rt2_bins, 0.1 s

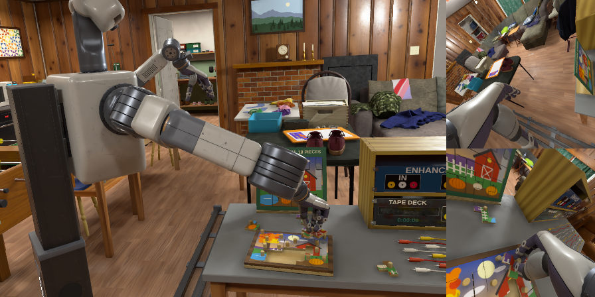R 569 -293 68, 2 1 -100, 99 -11 2, 3, tips 15 37 125, 24 54 125, 6 55 125, -10 43 57, -22 42 52. L 551 295 446, 0 0 -100, -100 0 0, 96, tips 15 12 123, 21 -106 124, 4 -106 125, -13 -107 122, -28 -104 102. Base. Camera -242 -1014 611, 55 80 -25, 82 -57 -6

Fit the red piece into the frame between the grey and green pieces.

0 122 126 128 128 128 142 255 128 128 128 128 128 128 128 128 128 128 128 128 128 128 128 128 128 128 128 128 128 0 128 128 128 128 128 128 128 128 128 128 128 128 128 128 128 128 128 128
